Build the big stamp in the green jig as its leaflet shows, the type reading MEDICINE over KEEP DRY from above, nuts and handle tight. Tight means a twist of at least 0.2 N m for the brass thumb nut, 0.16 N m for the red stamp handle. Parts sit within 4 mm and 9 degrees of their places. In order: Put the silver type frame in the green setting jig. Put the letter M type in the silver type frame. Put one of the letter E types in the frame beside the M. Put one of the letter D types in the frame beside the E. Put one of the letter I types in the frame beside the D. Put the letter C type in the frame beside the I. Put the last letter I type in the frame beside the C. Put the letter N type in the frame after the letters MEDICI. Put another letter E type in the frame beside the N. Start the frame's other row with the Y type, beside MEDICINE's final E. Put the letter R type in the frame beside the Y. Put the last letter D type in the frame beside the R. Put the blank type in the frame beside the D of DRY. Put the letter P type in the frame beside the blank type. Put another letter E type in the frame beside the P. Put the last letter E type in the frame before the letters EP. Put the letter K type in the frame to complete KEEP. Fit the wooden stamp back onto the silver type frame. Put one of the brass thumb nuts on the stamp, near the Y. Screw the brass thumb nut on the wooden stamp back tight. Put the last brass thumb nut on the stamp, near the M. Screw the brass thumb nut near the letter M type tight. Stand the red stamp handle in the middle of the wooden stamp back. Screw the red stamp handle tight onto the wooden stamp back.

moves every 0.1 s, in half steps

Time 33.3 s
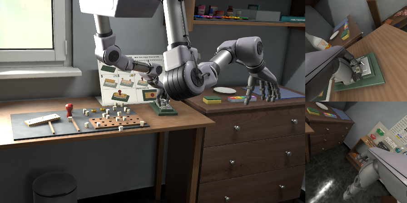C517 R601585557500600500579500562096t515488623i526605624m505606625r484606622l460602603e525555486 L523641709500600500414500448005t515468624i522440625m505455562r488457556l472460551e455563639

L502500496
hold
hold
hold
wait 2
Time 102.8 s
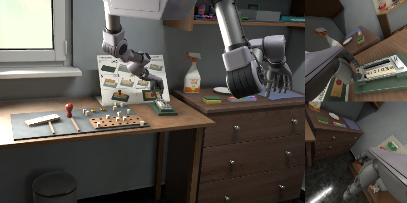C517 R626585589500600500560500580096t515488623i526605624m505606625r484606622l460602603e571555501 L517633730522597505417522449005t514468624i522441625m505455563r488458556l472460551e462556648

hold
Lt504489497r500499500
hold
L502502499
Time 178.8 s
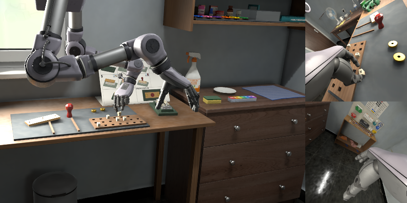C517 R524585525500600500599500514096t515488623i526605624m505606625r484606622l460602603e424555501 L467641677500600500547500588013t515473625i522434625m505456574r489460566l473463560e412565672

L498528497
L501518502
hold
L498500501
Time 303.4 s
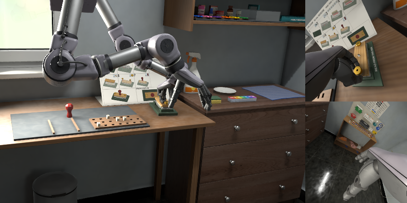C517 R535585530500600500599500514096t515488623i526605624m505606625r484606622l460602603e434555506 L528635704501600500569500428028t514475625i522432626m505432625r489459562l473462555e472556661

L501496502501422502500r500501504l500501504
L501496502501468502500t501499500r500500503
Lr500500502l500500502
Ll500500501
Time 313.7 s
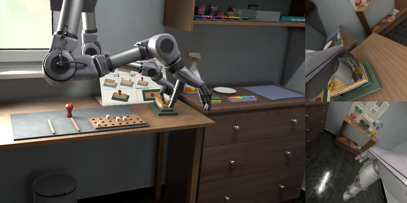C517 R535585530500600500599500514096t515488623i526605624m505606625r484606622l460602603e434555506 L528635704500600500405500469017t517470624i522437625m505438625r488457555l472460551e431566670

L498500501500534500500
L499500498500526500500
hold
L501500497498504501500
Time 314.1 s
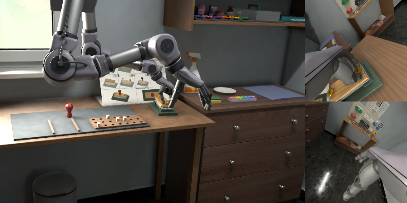C517 R535585530500600500599500514096t515488623i526605624m505606625r484606622l460602603e434555506 L528635704500600500401500483017t517470624i522436626m505438625r488457555l472460551e431566674

Lt498472489
hold
L499502498500506500500
L499502498500516500500
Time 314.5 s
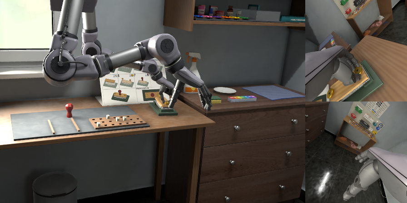C517 R535585530500600500599500514096t515488623i526605624m505606625r484606622l460602603e434555506 L528635704500600500401500485016t513469624i522436626m505439625r488457555l472460551e431565674

L499500498500522500500
L501500497500524500500
L501500497498520501500
Lt503472489i499519494m500510495
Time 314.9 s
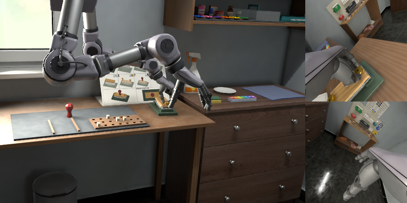C517 R535585530500600500599500514096t515488623i526605624m505606625r484606622l460602603e434555506 L528635704500600500400500501016t513469624i522436626m505440624r488457555l472460551e431565678

L499500496
hold
hold
L499502496500508500500
L501502497500520500500
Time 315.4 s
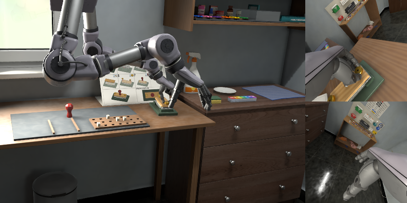C517 R535585530500600500599500514096t515488623i526605624m505606625r484606622l460602603e434555506 L528635704500600500400500503016t514469624i522436626m505440624r488457555l472460551e432564679

L501500497500522500500
hold
hold
hold
L499500498500500500500t502472488i498520492
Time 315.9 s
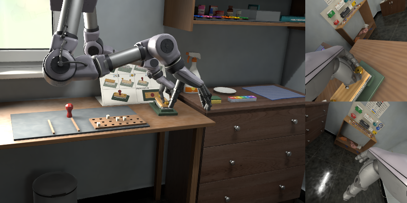C517 R535585530500600500599500514096t515488623i526605624m505606625r484606622l460602603e434555506 L528635705500600500401500512016t515469624i522436626m505441624r488457555l472460551e432564681

hold
hold
L501500497
L500500500500500500500
hold
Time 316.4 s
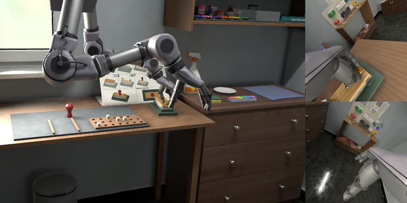C517 R535585530500600500599500514096t515488623i526605624m505606625r484606622l460602603e434555506 L528635705500600500401500511016t516469624i522435626m505441624r488457555l472460551e432564681

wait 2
L501500497t501480493i499515495m500506497
L501500497500502500500t500494498i500504499m500502499
L499500496498504501500t500501500i500499500m500499500
hold
Lm500499500
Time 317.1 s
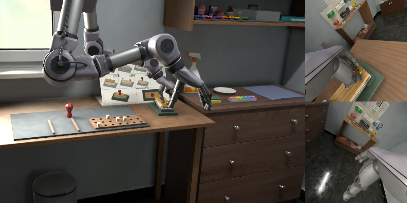C517 R535585530500600500599500514096t515488623i526605624m505606625r484606622l460602603e434555506 L528635704500600500401500513020t516471624i522433626m505439625r488457555l472460551e432564681

Lt499500500i500499500
Lt500503500i500497500m500497500
Lt500507500i501494499m500491500r500502503l500501503
Lt500510500i501492499m500486500r500503506l500501504
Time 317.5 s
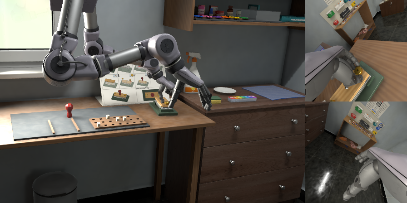C517 R535585530500600500599500514096t515488623i526605624m505606625r484606622l460602603e434555506 L528635704500600500401500513030t516476624i523429625m505433625r488458557l472461553e432564681

Lt499510500i501492500m500485500r500502507l500501504
Lm500492500r500501506l500501505
Lt500503500i500498500m500498500r500500505
Ll500501503
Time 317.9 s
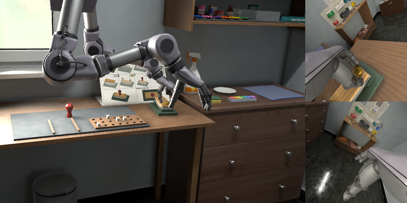C517 R535585530500600500599500514096t515488623i526605624m505606625r484606622l460602603e434555506 L528635704500600500401500513046t515484624i523423626m505422625r489460565l473462558e432564681

L500498500
L500494500
L494484499500502500500l500500501
L482474495500508500500
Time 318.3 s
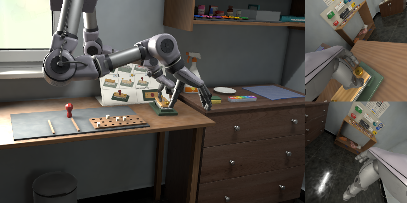C517 R535585530500600500599500514096t515488623i526605624m505606625r484606622l460602603e434555506 L527632704500600500401500514046t515484624i523423625m505423625r489459566l473462559e431564682

L447472485500524500500
L411476474500540500500
L388484468500548500500
L379488465498554501500
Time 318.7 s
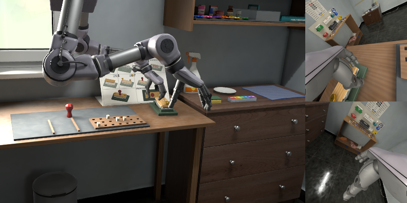C517 R535585530500600500599500514096t515488623i526605624m505606625r484606622l460602603e435555506 L511628699500600501408500538046t515484624i523423625m505423625r489459566l473462560e414560688

L376490464498556501500
L379490465498554501500
L375492462498556501500
L372494462498558501500
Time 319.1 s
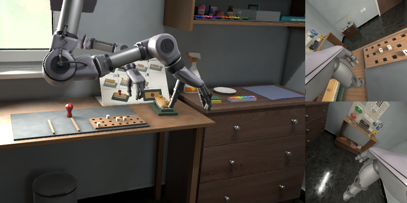C517 R535585530500600500599500514096t515488623i526605624m505606625r484606622l460602603e435555506 L481625690500600501435499576046t515484624i523423625m505423625r489459566l473462560e394549698

L375496462497556502500
L375498462497556502500
L373500464498556501500
L376502464498556501500
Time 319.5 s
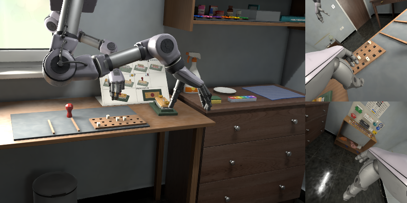C517 R535585530500600500599500514096t515488623i526605624m505606625r484606622l460602603e435555506 L454625681500600501471500596046t515484624i523423625m505423625r489459566l473462560e381537703

L373504464498556501500
L375504462498556501500
L375506462499556503500
L377508461501556502500
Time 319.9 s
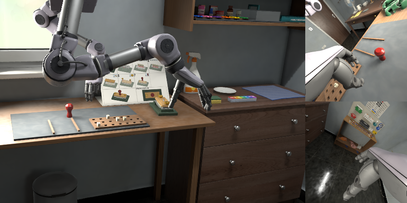C517 R535585530500600500599500514096t515488623i526605624m505606625r484606622l460602603e434555506 L427626673500600500513500599046t515484624i523423625m505423625r489459566l473462560e370531696

L380510464501554502500
L394510469499546503500
L421512478499536503500
L451514484500522500500
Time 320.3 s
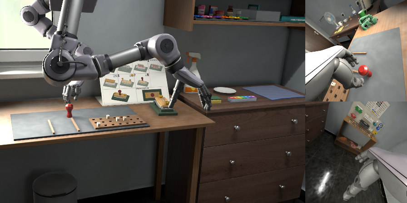C517 R535585530500600500599500514096t515488623i526605624m505606625r484606622l460602603e434555506 L408628667500600500541500591046t515484624i523423625m505423625r489459566l473462560e361528679

L476510492500512500500
hold
L501500502501500502500
hold
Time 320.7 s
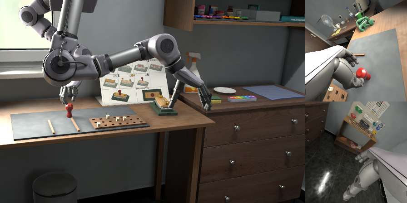C517 R535585530500600500599500514096t515488623i526605624m505606625r484606622l460602603e434555506 L405629666500600500546500589046t515484624i523423625m505423625r489459566l473462560e360529675

hold
L500516500
L502530499
L502532499
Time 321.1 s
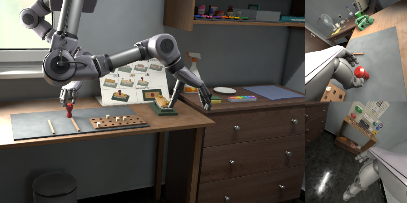C517 R535585530500600500599500514096t515488623i526605624m505606625r484606622l460602603e434555506 L405633666500600500545500589046t515484624i523423625m505423625r489459566l473462560e361531674

L500524500
L500512500
hold
L500500500
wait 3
Lt500497500i500503500m500503500
